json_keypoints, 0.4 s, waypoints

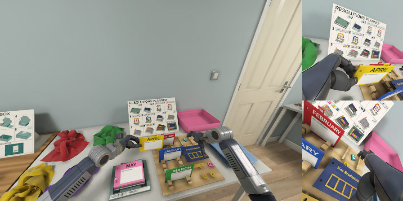R 523 -397 75, 0 0 -100, 100 0 0, 96, tips 15 -36 106, 21 130 107, 4 130 108, -12 131 105, -30 123 86. L 573 -47 125, 1 -83 -56, -100 -1 0, 0, tips 15 -40 124, 24 -54 125, 7 -54 125, -10 -41 57, -22 -41 51. Base. Head -12 24. Camera 124 -20 615, 89 -19 -41, -21 -98 0
{"right": {"points": [522.7, -397.3, 195.5, 464.5, -396.8, 75.5, 580.5, -396.9, 75.4], "thumb": [15.1, -36.3, 106.4], "index": [20.9, 129.7, 106.8], "middle": [3.7, 130.0, 108.3], "ring": [-12.2, 130.8, 104.9], "little": [-29.9, 122.8, 86.1]}, "left": {"points": [571.5, 52.5, 191.7, 562.8, -47.0, 124.5, 582.8, -46.8, 124.6], "thumb": [15.3, -40.2, 123.9], "index": [23.9, -54.4, 124.9], "middle": [6.5, -54.1, 124.6], "ring": [-10.2, -41.0, 56.5], "little": [-21.5, -40.6, 51.5]}, "base": [0.0, 0.0, 0.000], "head": [-0.210, 0.420]}

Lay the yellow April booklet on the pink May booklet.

{"right": {"points": [522.6, -397.0, 195.5, 464.5, -396.5, 75.6, 580.5, -396.6, 75.4], "thumb": [14.9, -36.7, 106.3], "index": [20.9, 129.7, 106.7], "middle": [3.7, 130.2, 108.2], "ring": [-12.1, 130.9, 104.8], "little": [-30.5, 125.0, 82.8]}, "left": {"points": [569.6, 111.2, 209.8, 547.2, 12.3, 144.8, 567.1, 12.7, 140.5], "thumb": [17.2, -55.5, 117.8], "index": [22.2, -47.0, 121.9], "middle": [5.8, -46.9, 121.3], "ring": [-10.1, -42.8, 55.8], "little": [-21.1, -40.6, 51.2]}, "head": [-0.210, 0.418]}
